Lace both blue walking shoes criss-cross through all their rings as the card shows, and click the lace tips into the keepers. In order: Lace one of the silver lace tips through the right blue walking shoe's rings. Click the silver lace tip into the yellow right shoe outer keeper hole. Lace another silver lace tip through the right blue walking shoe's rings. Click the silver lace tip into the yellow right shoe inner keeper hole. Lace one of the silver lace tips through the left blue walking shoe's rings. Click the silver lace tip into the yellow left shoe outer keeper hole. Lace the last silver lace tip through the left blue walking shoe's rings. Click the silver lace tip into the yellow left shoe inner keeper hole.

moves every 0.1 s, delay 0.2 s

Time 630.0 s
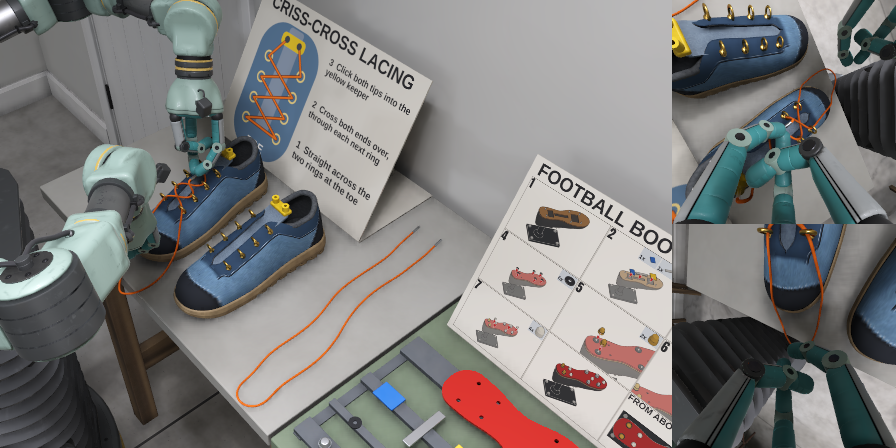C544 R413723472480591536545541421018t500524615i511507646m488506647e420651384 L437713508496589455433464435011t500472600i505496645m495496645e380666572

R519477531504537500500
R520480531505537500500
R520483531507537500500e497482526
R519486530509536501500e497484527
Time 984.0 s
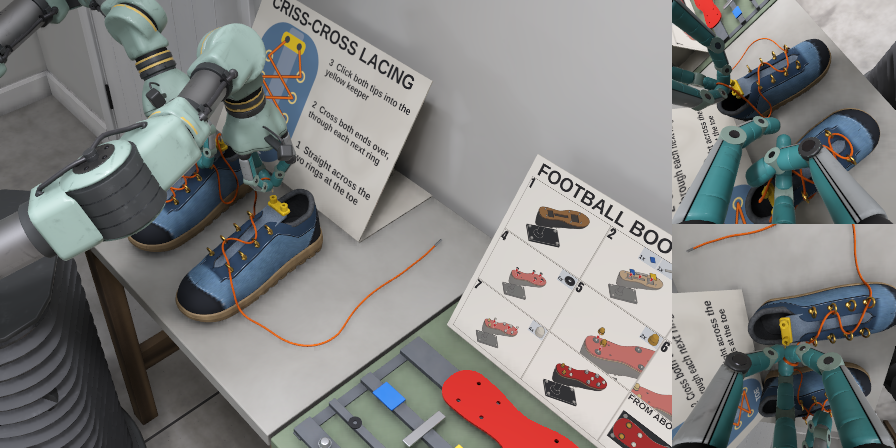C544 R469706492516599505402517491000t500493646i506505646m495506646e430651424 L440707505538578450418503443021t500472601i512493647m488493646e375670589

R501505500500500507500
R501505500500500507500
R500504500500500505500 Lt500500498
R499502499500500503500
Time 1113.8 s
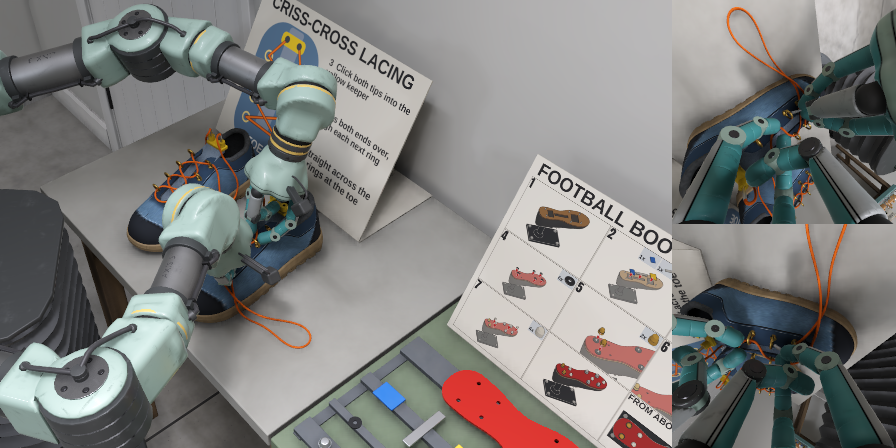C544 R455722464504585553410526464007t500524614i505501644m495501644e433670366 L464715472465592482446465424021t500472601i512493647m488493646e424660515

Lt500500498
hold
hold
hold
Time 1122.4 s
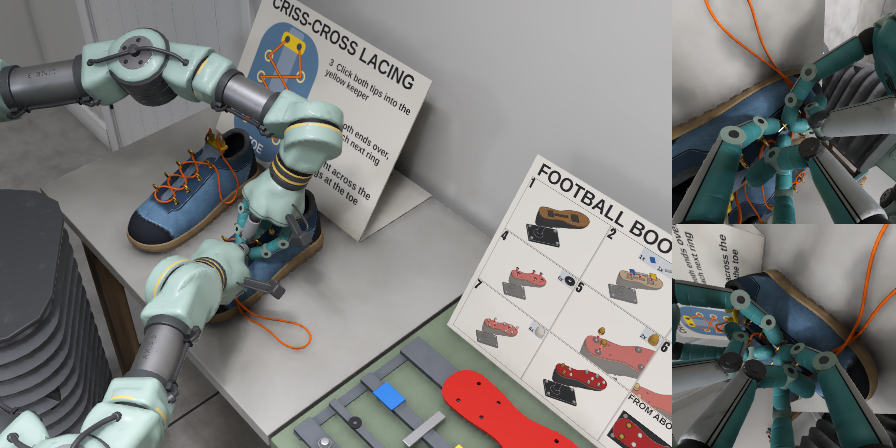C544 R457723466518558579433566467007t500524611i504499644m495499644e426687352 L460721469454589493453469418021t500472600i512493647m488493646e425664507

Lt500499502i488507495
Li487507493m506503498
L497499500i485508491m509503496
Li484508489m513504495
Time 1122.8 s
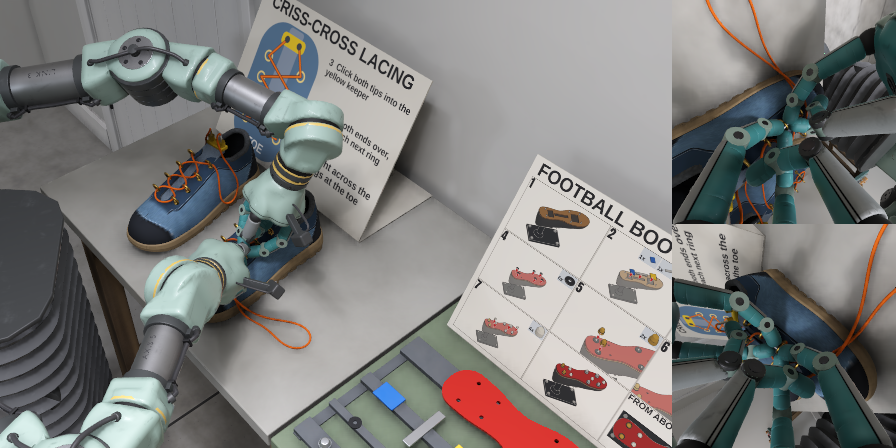C544 R457723466517558579433566466007t500524611i504499644m495499644e426687352 L461721470455589493453469418013t500472602i508496646m494498644e425664507

Rt500500502i496504497m505503497 Lt500501499i484507489m514503494
Rt500500499i496506497m508505496 Lt500501498i484506489m516502492
Ri495508497m509506495 Li483504489m518500490
Rt500500499i491506495m511504493 L496500500
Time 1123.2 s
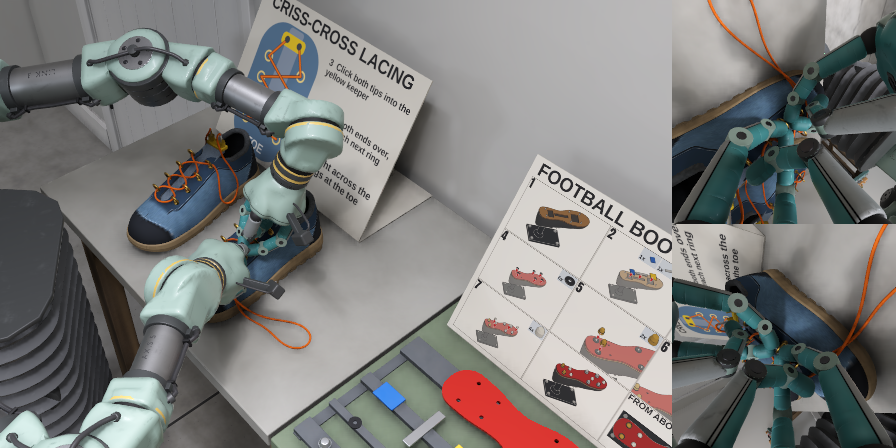C544 R457723465518558579433566466007t500524611i505500644m495500644e426687352 L461721470455589493453469417010t500472602i505499644m495500645e425664507

Ri488503494m513502492
Ri485500493m515499492
hold
hold
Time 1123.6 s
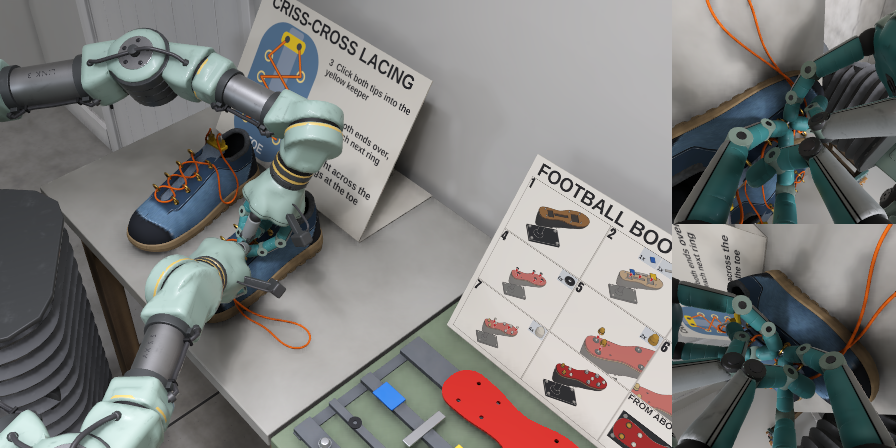C544 R458723466518558579433566467010t500524610i506505644m495505643e426687352 L461721469454589493453469418009t500472600i506499644m495500645e425664507

Lt500499503i509495502m491495502
Lt500499502i508495500m492495500
Lt500500499i508496500
Li506496501m494496501
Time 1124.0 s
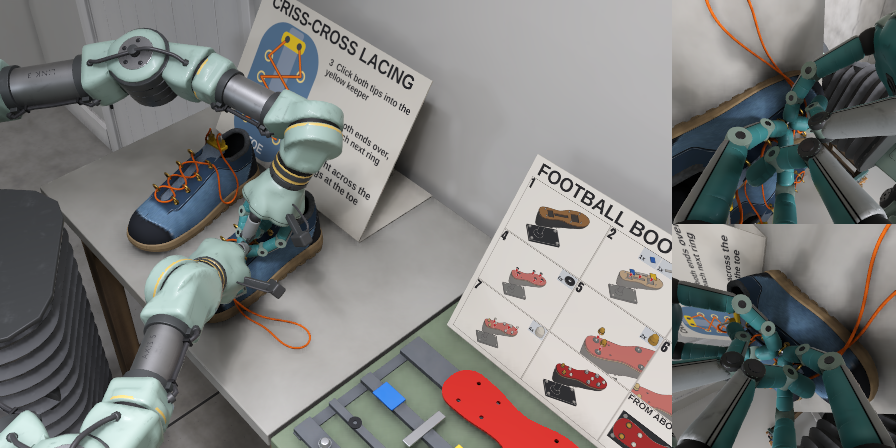C544 R457723465518558579433566467009t500524611i505505644m495505644e426687352 L460721469454589493453469418012t500472602i507498644m494498644e425664507

Li501498502m498498502
Li499499502m500499502
Lm501499501
Lt500500501i498500500
hold
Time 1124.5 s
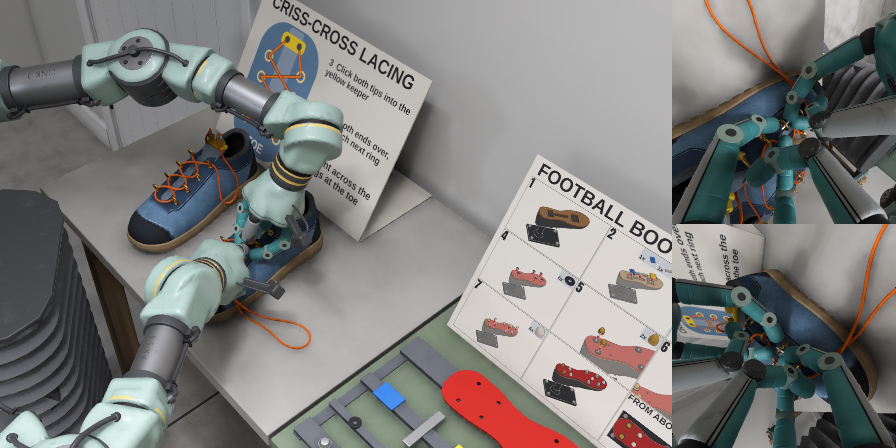C544 R457723465518558579433566467010t500524610i505505644m495505644e426687352 L460721469454589493453469418022t500472600i513493646m487494647e425664507

Lt500499502i499500500
hold
Lt500500501
hold
Lt500500499
R499498501 Lt500500498
R500498502 L497500500499500500500
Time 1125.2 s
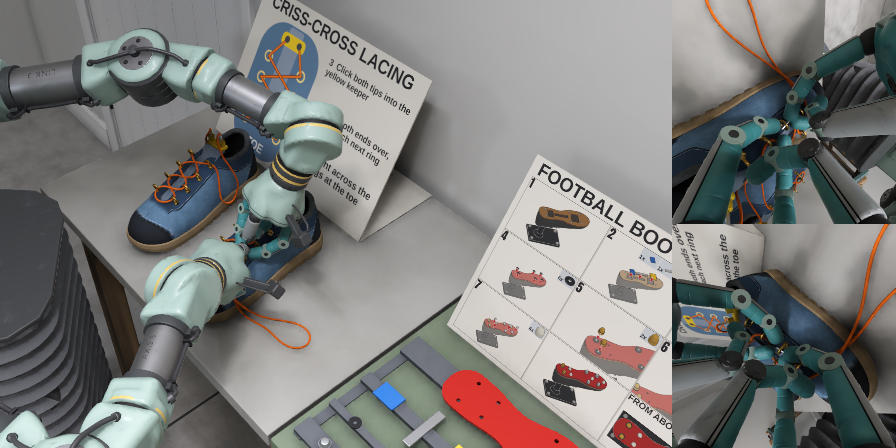C544 R457723465518558579433566467010t500524611i505505644m495505644e426687352 L460721469454589493453469418021t500472602i512493646m488493647e425664507

R501497502 L497500499
R501497502 Lt500500501
Lt500500502
hold
hold
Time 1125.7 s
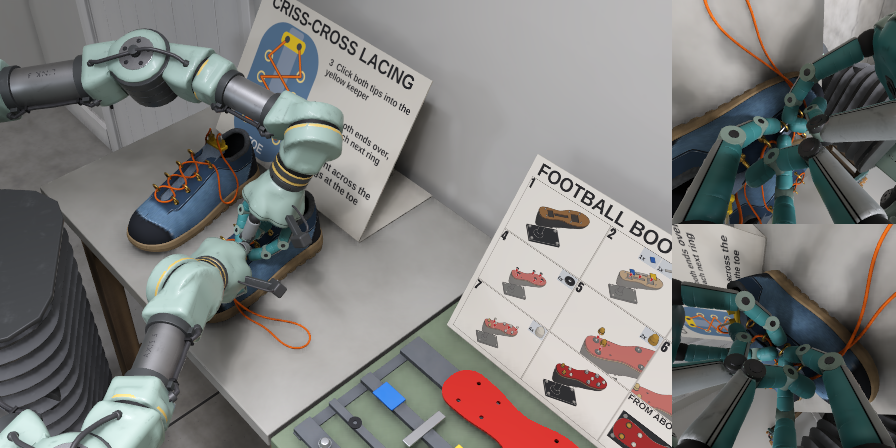C544 R458723466518558579433566467010t500524610i505505644m495505644e427687352 L460721469454589492453468418022t500471601i512493646m488493647e425664507

hold
Lt500501498
hold
Ri496495498m504494498
Ri493491496m506491496
Ri491488494m508488494 Lt500500501i490505496m509505497
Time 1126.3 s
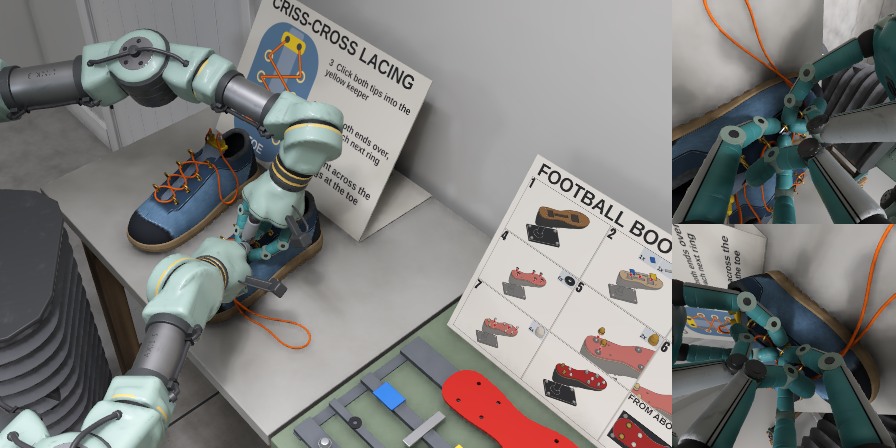C544 R458723466518558579433566467010t500524610i505505644m495506644e427687352 L460721469454589492453468418021t500472600i512493646m488493647e425664507

Ri489489492m511489492 Lm510506496
Rt500500501i487492490m514492490 Lt500500502i488507495
R500497502i486496490m516496489 Li487507494m510505495
Lm514507492
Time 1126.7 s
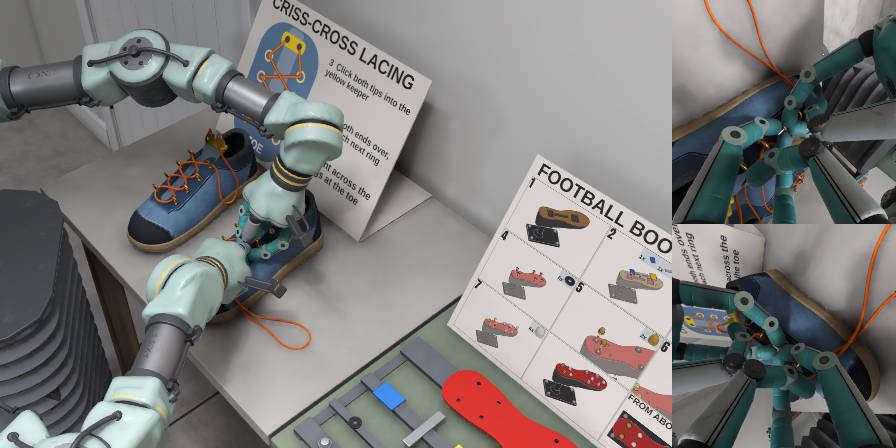C544 R458723466517558579432566466007t500524610i504499644m494498644e427687352 L461721469455589492453468418017t500472600i510494646m492496645e425664507

Lm515507491
Lt500500498m516507489
Lm516506489
Lm516506489
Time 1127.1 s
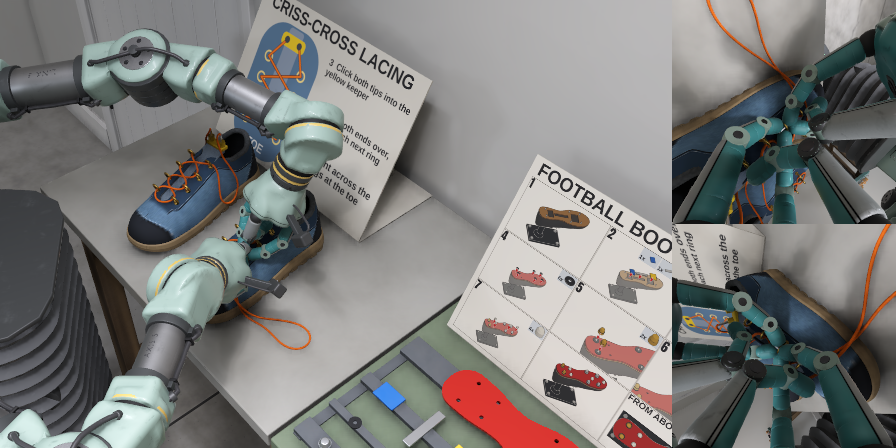C544 R458723466517559579432565466007t500524611i505499644m495499644e427687352 L461721469455589492453469418015t500472602i510496647m494497645e425664507

Rt500500499i495503498m505504498
Ri493505496m507506496
Ri490506494m510507495
Rt500500501i488503493m512505493
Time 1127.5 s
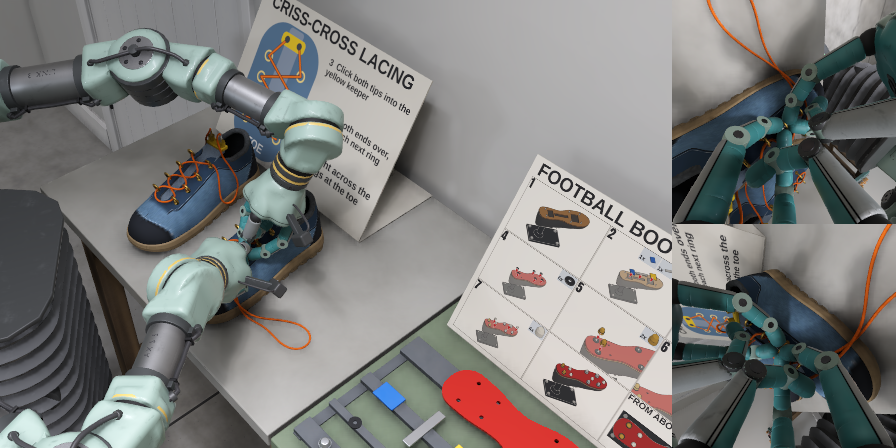C544 R458723466517558579433566466007t500524611i505501644m495501644e427687352 L461721469455589492453469418013t500472600i511497647m496498643e425664507

Ri485500492m515502492
Rt500499503i484498492m517499492
hold
Li503498500m487493505
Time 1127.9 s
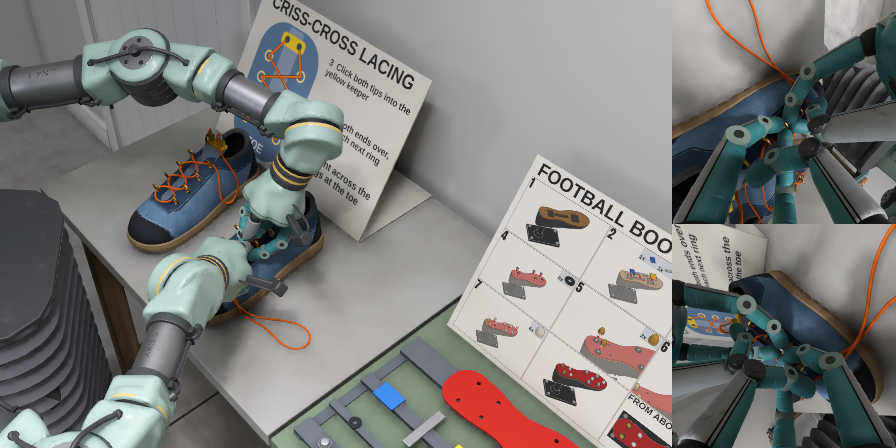C544 R458722466518558579433566467010t500525611i505505644m495504644e427687352 L461721469455589492453468418012t500472600i511498647m497500643e425664507

Li504498500
Li506497500m486492506
Li503499500
Lt500500501i499499500m500499500
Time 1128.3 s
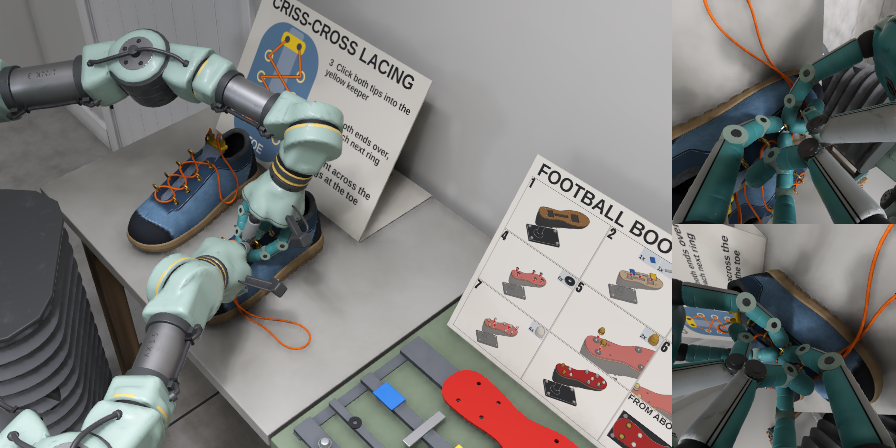C544 R458723466518558579433566467009t500524613i506505645m495505645e427687352 L460721469454589492453468418021t500472600i513496647m488494646e425664507

Li497499500m504501499
Lt500500502i497499500m504502498
Lt500500503i498499500m503501499
hold
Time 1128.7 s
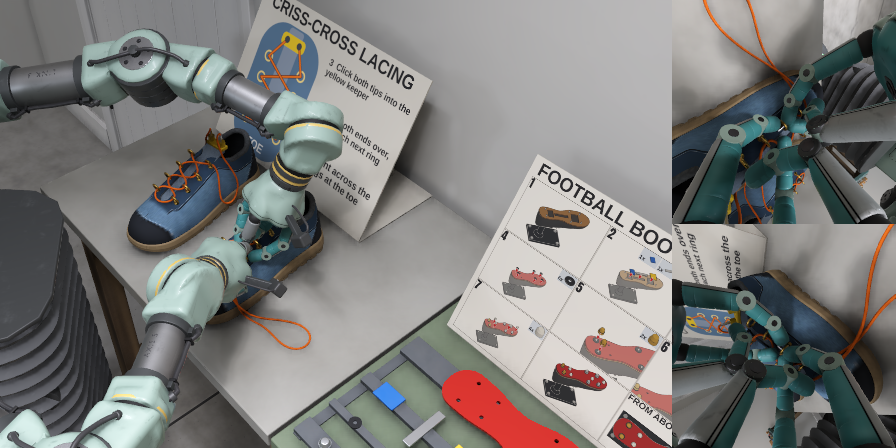C544 R458723466518558579433566467010t500524613i506505645m495505645e427687352 L460721469454589492453468418024t500471600i513494647m486492648e425664507

hold
hold
L498499500
L499499500t500501499
L499498500t500501498
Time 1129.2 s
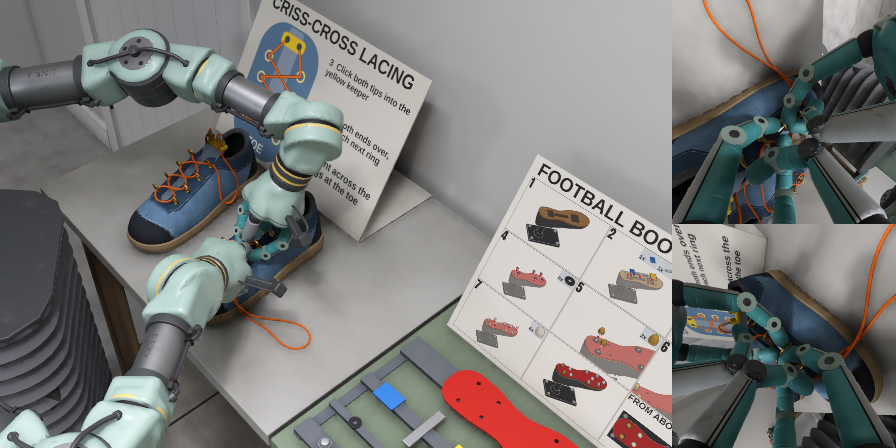C544 R458723466518558579433566467010t500524613i506505645m495505645e427687352 L460721469454588492453468418022t500471602i512494647m488493647e425664507

hold
L498499500
Lt500500501
Lt500500502
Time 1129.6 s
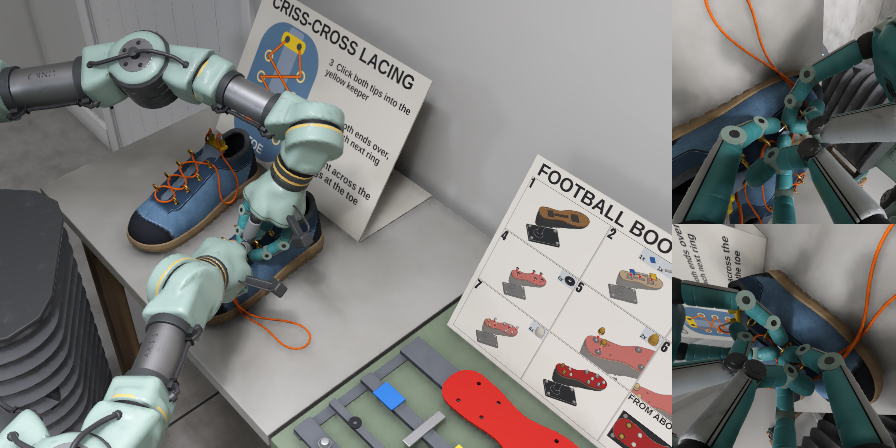C544 R458723466518558579433566467010t500524613i506505645m495505645e427687352 L461721469454589492453468418021t500472600i512494647m488493647e425664506

Lt500500503
hold
hold
Lt500501498
hold
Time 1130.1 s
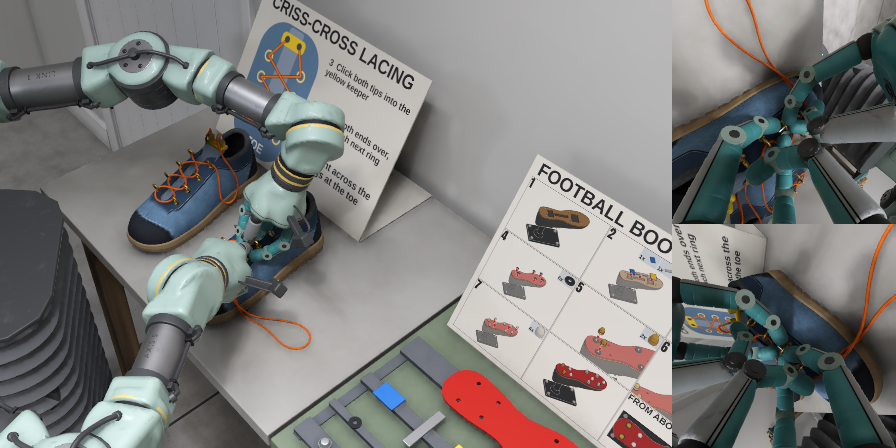C544 R458723466518558579433566467010t500524613i506505645m495505645e427687352 L461721468454589492453468418022t500471602i512494647m488493647e425664506

L498499501
hold
hold
Lt500500502
hold
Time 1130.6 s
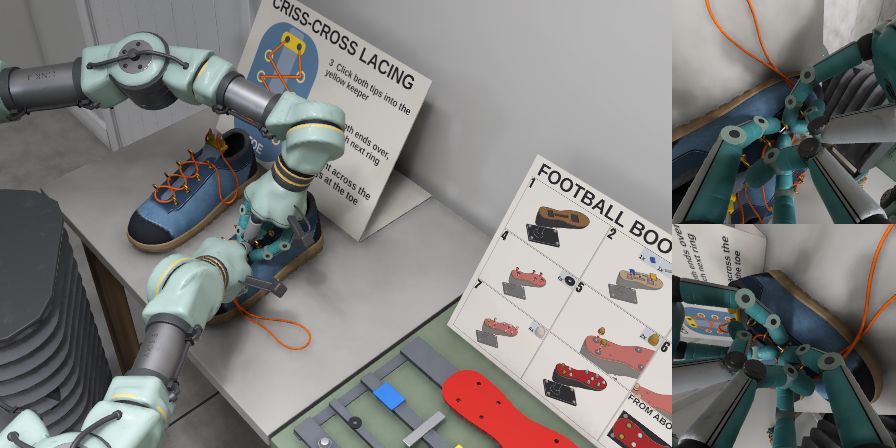C544 R458723466518558579433566467010t500524613i506505645m495505645e427687352 L461721469454589492453468418021t500472600i512494647m488493647e425664506

Lt500500503
hold
Li492504497m508505497
Lt500501498i490505496m510506496
hold
Lm506503497
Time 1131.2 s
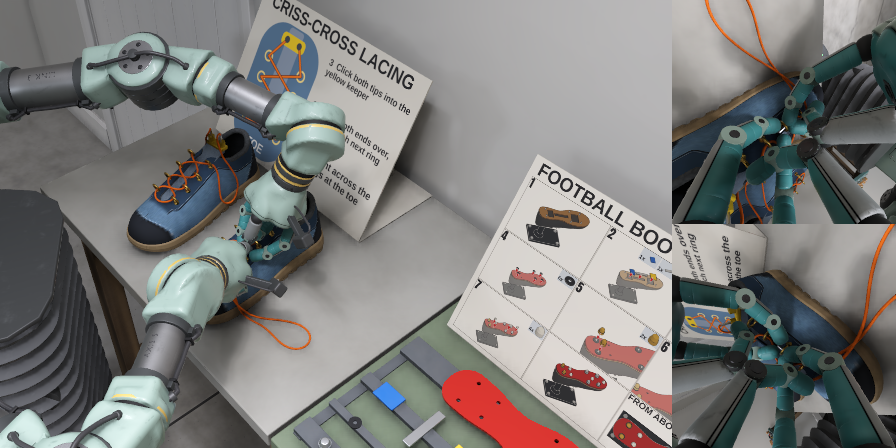C544 R458723466518558579433566467010t500524613i506505645m495505645e427687352 L461721468454589492453468418019t500471603i511494646m490494646e425665506

Li492504496m509504495
Li489505494m512505493
Lt500500501i486506492m515505490
Lt500500502i484505490m517505489
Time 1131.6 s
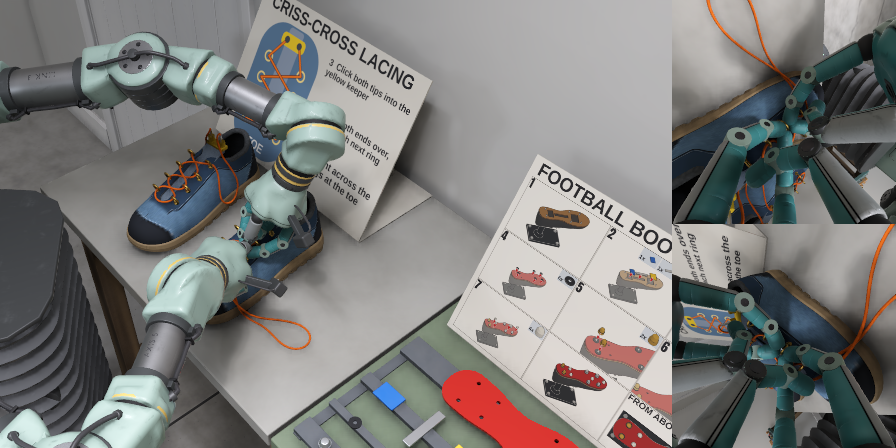C544 R458723466518558579433566467010t500524613i506505645m495505645e427687352 L461721469454589492453468418011t500472600i506497645m494498645e425664506

Li483505489m518503489
Lt500500502i482503489m519502489
Li481502488m520500488
Lt500500498i481501488m520499488
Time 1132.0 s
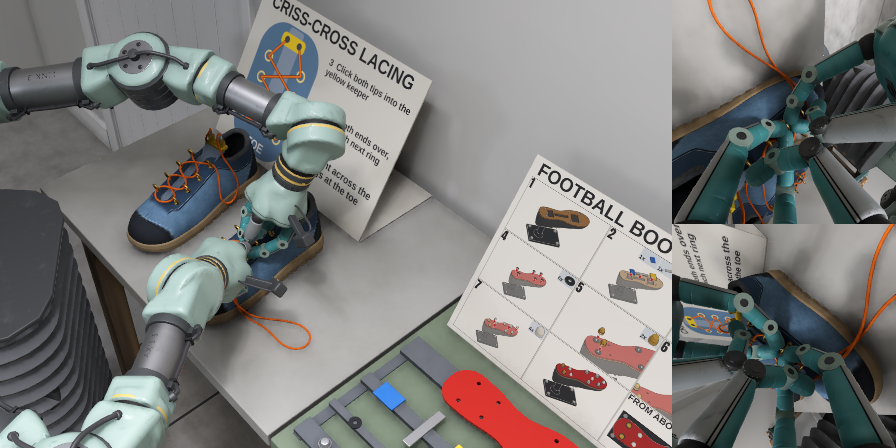C544 R458723466518558579433566467010t500524613i506505645m495505645e427687352 L461721469454589492453468418011t500472601i505499644m494499644e425664506

Li480500488m521498488
hold
hold
hold
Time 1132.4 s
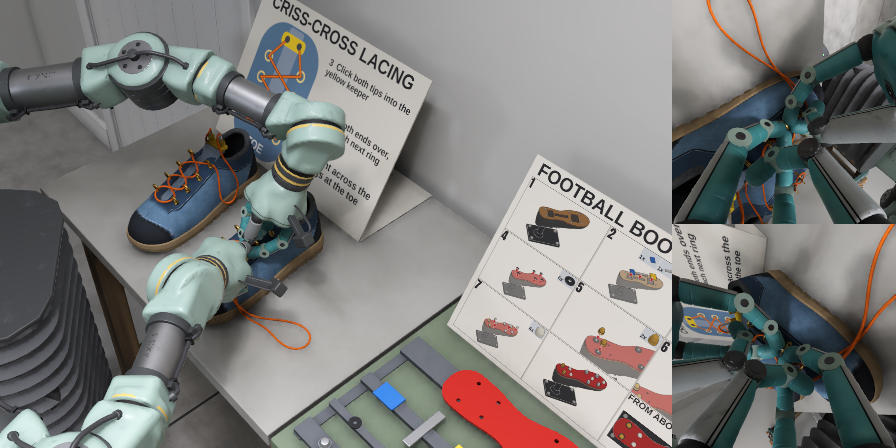C544 R458722466518558579433566467009t500524613i506505645m495505645e427687352 L461721469454589492453468418011t500472600i506497645m495497645e425664505

L498500501
hold
hold
hold
Ri506503500m492504502
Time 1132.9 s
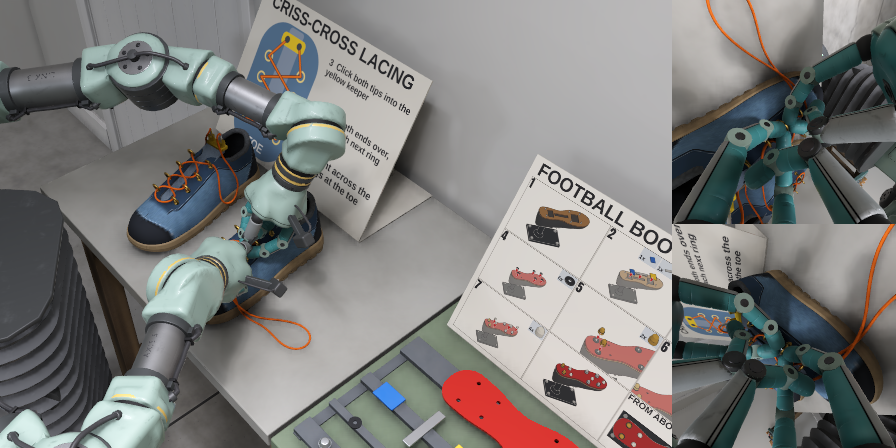C544 R458723466518558579433566467010t500524612i506505645m495505645e427687352 L461721468454588492453468418012t500471599i506497645m495496645e425665505

Rt500500498i508504500m491505501
Ri508504500m492504500
Rt500500498i506503501m493503501
Ri501500501m498500501
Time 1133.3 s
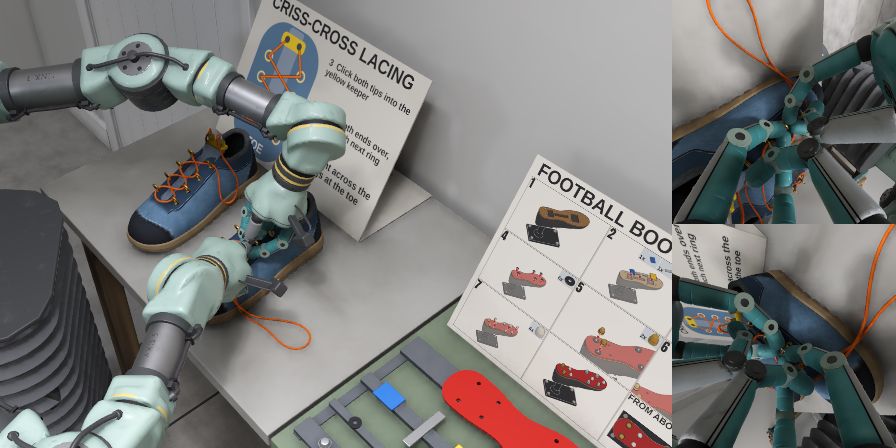C544 R458723466518558579433566467011t500524613i507506644m494506645e427687352 L461721468454588492453468418012t500472600i506497645m495496645e425665505

Ri499498501m500499501
Rt500500501i498498501m502498500
Rt500500502m502498500
Rt500499503i499499501
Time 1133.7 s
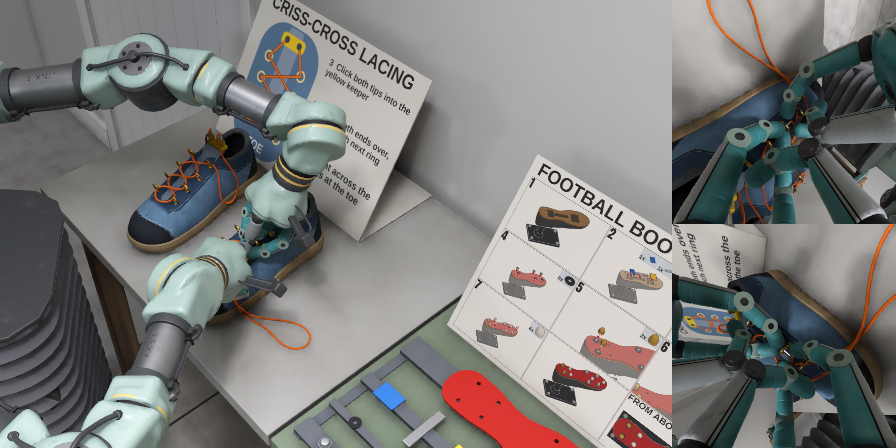C544 R458723466518558579433566467022t500524610i513509645m486509646e427687352 L461721469454589492453468418012t500471600i506496645m495496645e425665505

Rt500499503
Rt500499503
hold
hold
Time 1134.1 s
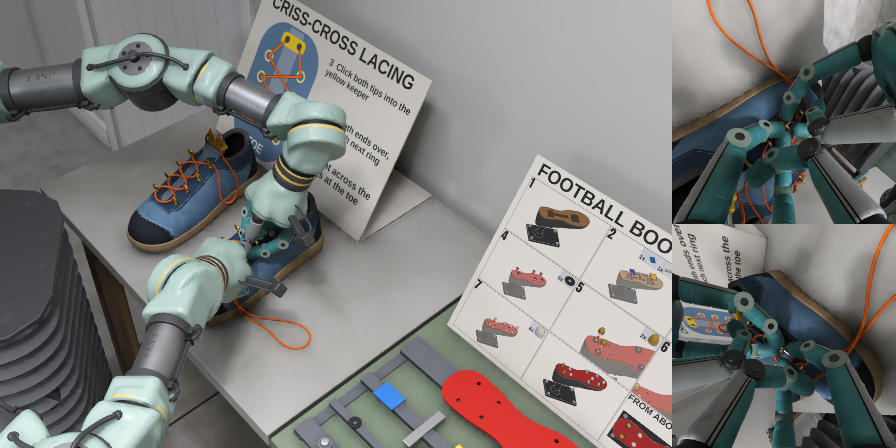C544 R458723466518558579433566467018t500524614i512507647m488507646e427687352 L461721469454589492453468418012t500472600i506496645m495496645e425665505

R497496498
R495494495
R491490490
R487489487
R487488486
R488490488
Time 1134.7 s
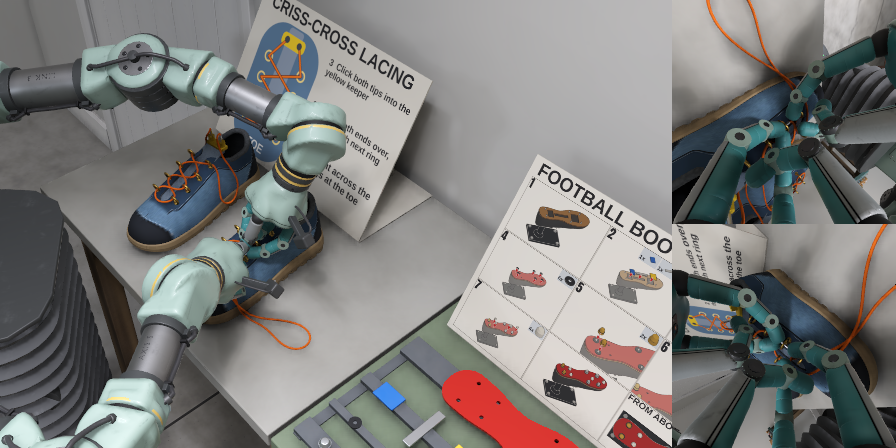C544 R457721464518558579433566467018t500524615i512507647m488507646e426686351 L461721468454589492453468418012t500472600i506496645m495496645e425665505

R492493493
R495496497
hold
hold
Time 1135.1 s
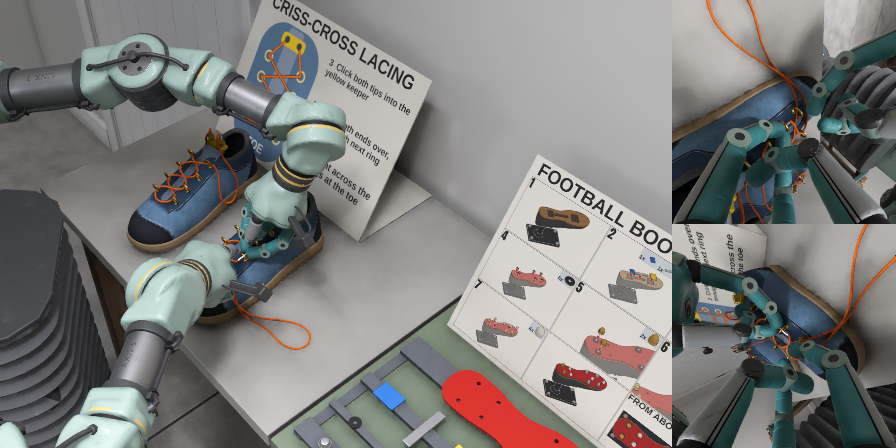C544 R453718460518558579433566467018t500524615i512507647m488507646e423684346 L461721468454589492453468418012t500472600i506496645m495495645e425665505

hold
L498498502
L500496502500499499500
L501494502502499495500
L501493501505500490500
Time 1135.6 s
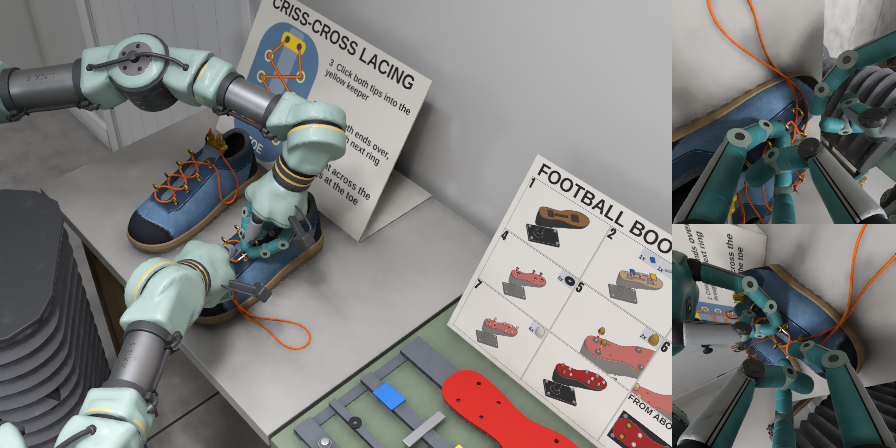C544 R453718460518558579433566467018t500524615i512507647m488507646e422684346 L461721469454589492453468418012t500472600i506496645m495495645e425665505

L501492501508502487500
L501492500509504486500
L502493497509506489500
L504494496508508492500
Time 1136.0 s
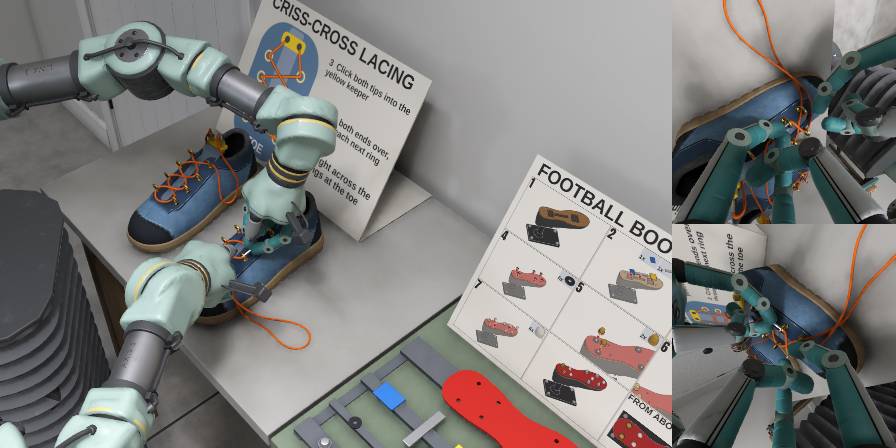C544 R453718460518558579433566467018t500524615i512507647m488507646e422684346 L463719469464593498449478417012t500472600i506496645m495495645e424661507

L505496494508510496500
L507496495507511499500
L507496495506511501500
R499499501499501499500 L506494495504509502500
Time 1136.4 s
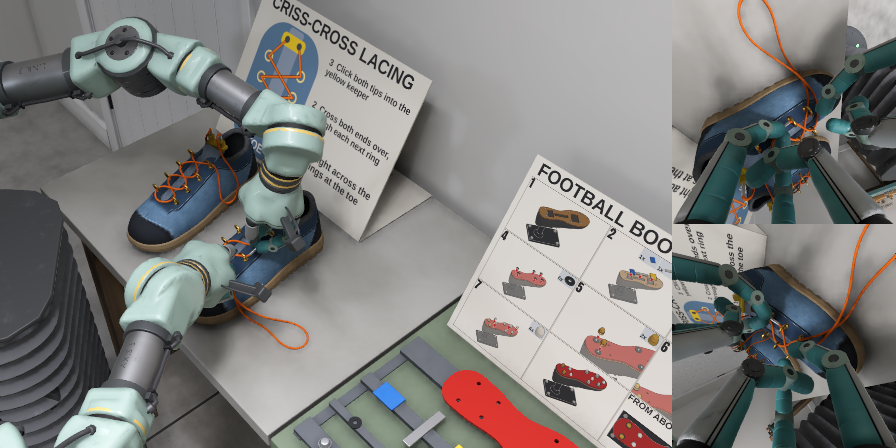C544 R453718460518558579433566467018t500524615i512507647m488507646e422684346 L465718468472596510440491420012t500472600i506496645m495495645e423657503

R498497502498502497500 L502491496502506502500
R497495504495503494500 L497488498499503501500
R496493507492505490500 L494489504493500499500
R496491510488507487500 L491491508486498497500
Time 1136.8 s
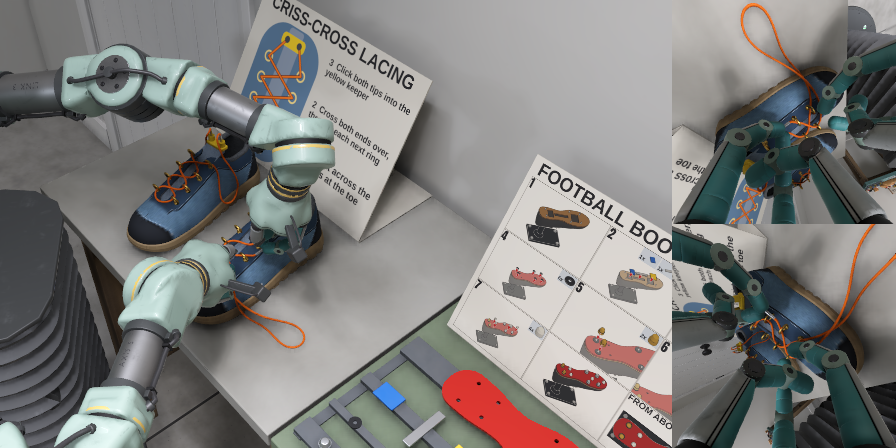C544 R453718460520559578433567467018t500524615i512507647m488507646e423684346 L468716466471594517433493426012t500472600i506496645m495495645e422659491

R497489512486508484500 L491494512481497496500
R497488513485509483500e516468530 L490496512478497495500
R497488512486509482500 L490496512476496495500
R497488511486510482500 L490497511476496495500
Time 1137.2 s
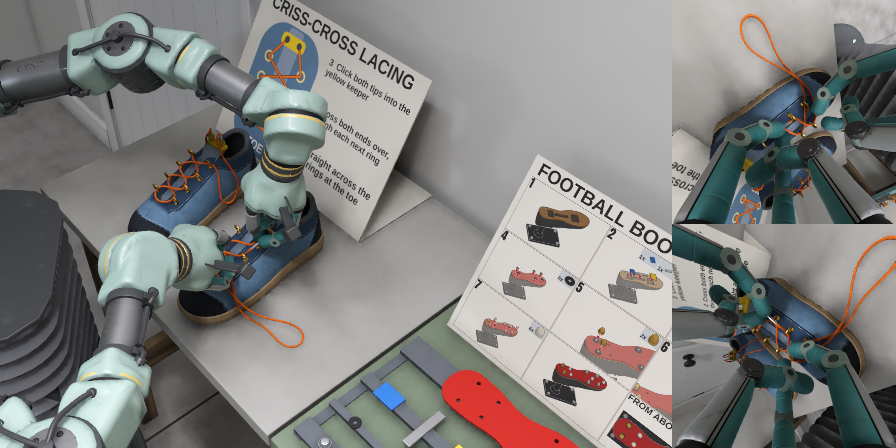C544 R453716462534565568441571462018t500524615i512507647m488507646e426678351 L466714468474597502434484427012t500472600i506496645m495495645e422655503

R497488511486509482500 L491496511475496495500
R496489511486509483500 L491497512476496495500
R497491509488508486500 L491498513476496496500
R497493507491506490500 L491498512477496496500
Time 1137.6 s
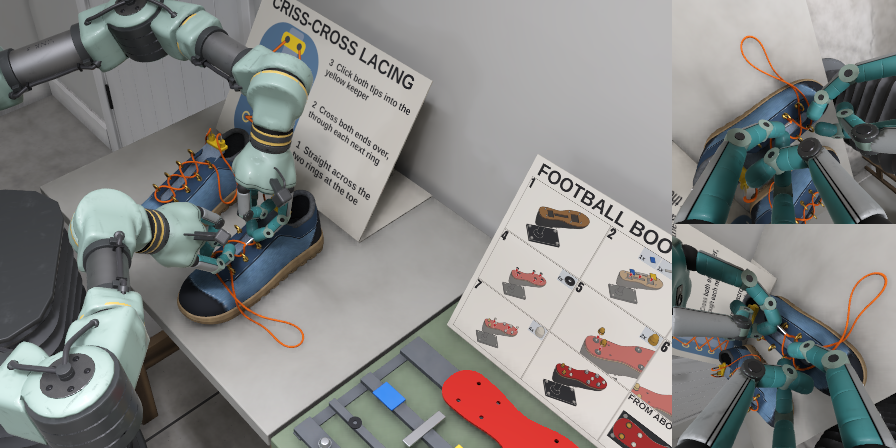C544 R453712465554566553451575455018t500524615i512507647m488507646e431667364 L463713470480595475435468431012t500472600i506496645m495495645e421658527

R498496504495504494500 L492499510479497496500
L493499508483497496500
L495499505489498498500
hold
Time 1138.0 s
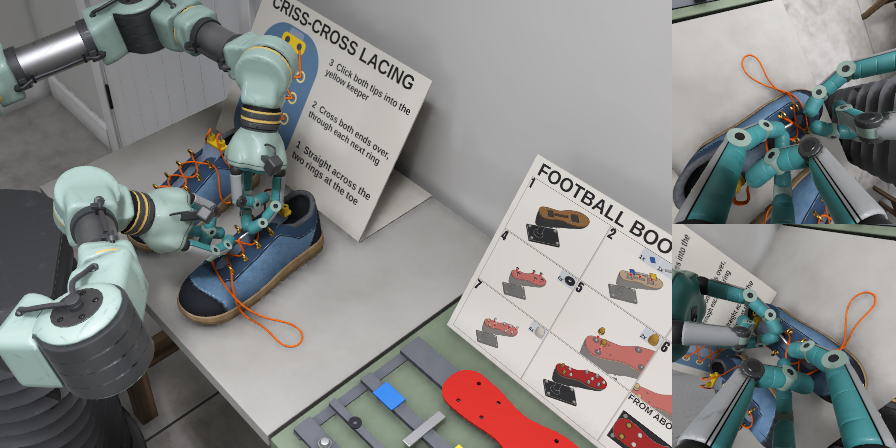C544 R453710467564564542457576451018t500524615i512507647m488507646e433658376 L461713474486586451436454438012t500472600i506496645m495495645e417666546

L499498500498500500500
hold
hold
hold
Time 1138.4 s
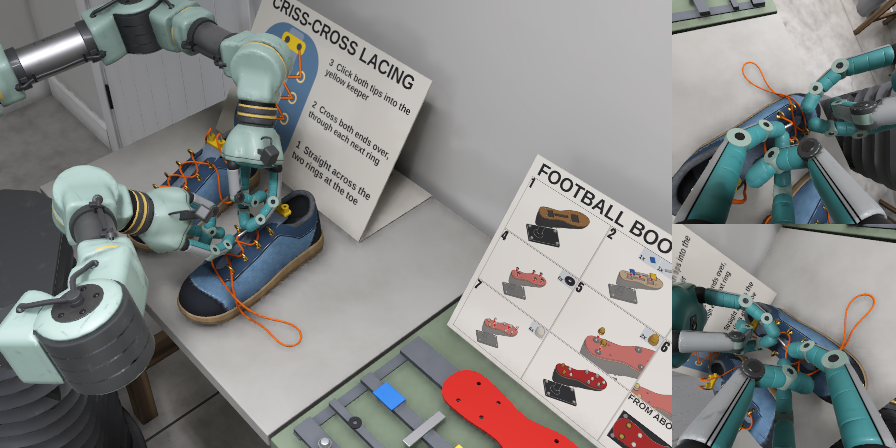C544 R453710467564564542457576451018t500524615i512507647m488507646e433657377 L460712475487582445437450441012t500472600i506496645m495495645e414670552

hold
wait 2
R499499499 L499499499
R499499498 L500499498
hold
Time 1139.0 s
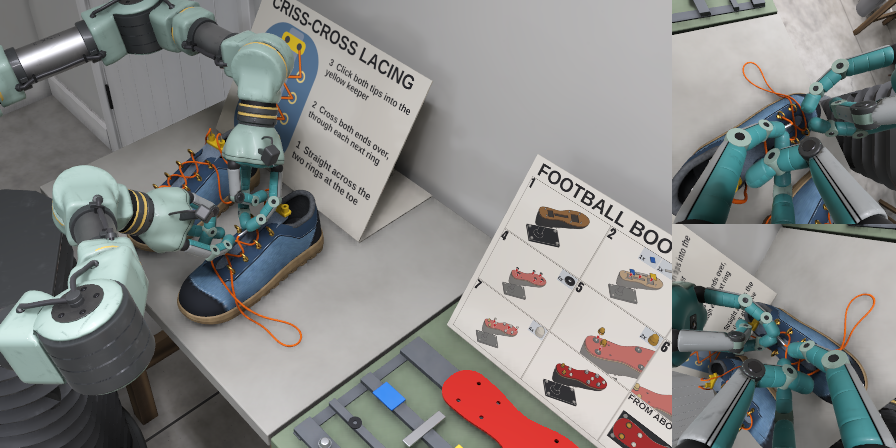C544 R453710467564564542457576451018t500524615i512507647m488507646e433657377 L461712475487582445437450441012t500472600i506496645m495495645e414671552

hold
hold
hold
hold
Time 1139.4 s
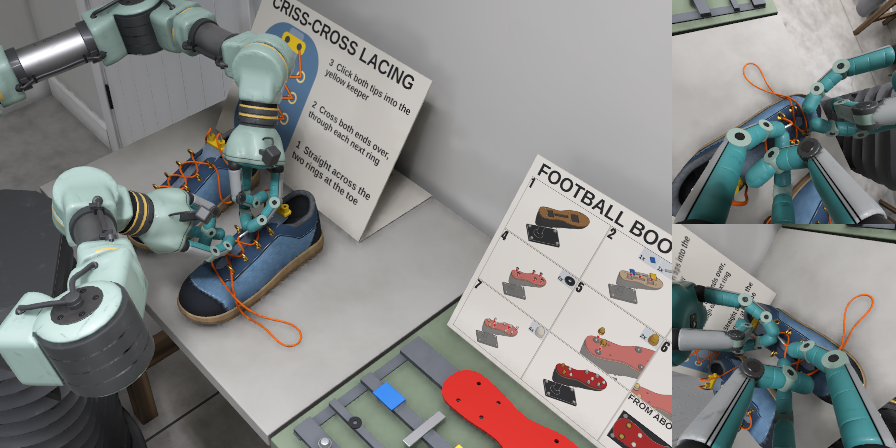C544 R453710467564564542457576451018t500524615i512507647m488507646e433657377 L461712474487582445437450441012t500472600i506496645m495495645e415671552

hold
hold
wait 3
R501500503498503499500
R502501506497506498500
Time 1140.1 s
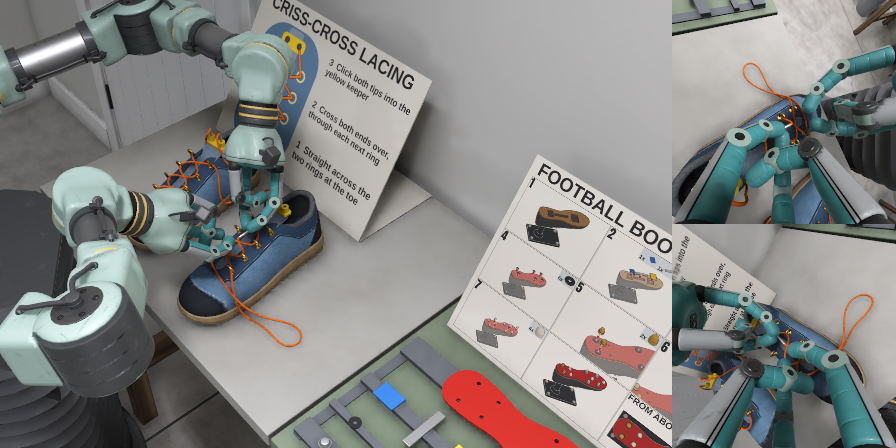C544 R453710467564564542457576451018t500524615i512507647m488507646e433657377 L461712474487582445437450441012t500472600i506496645m495495645e415671552

R505503510495511496500
R506505512494514494500
R507506511494513494500
R506506508496509496500
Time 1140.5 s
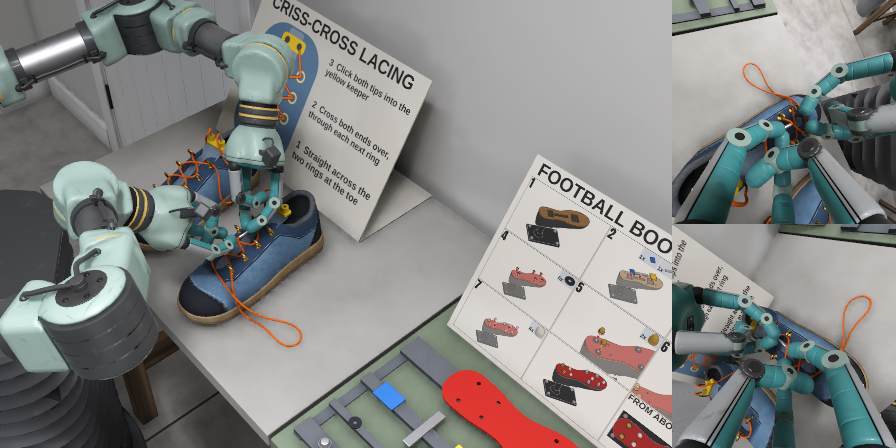C544 R454711468568564537455575451018t500524615i512507647m488507646e434655383 L461712474487582445437450441012t500472600i506496645m495495645e415671552

R505505504498505498500
R503503501
R501502500
hold
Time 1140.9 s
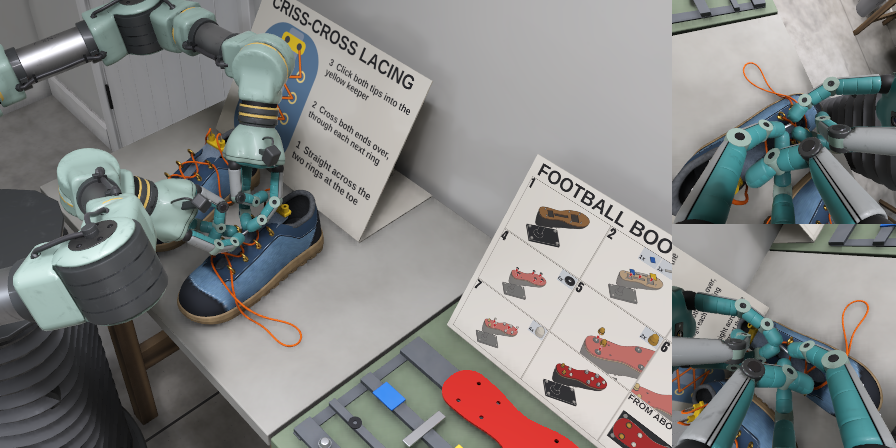C544 R456713471574562525454575453018t500524615i512507647m488507646e435652395 L461712474487582445437450441012t500472600i506496645m495495645e415671552

hold
hold
hold
R499498499
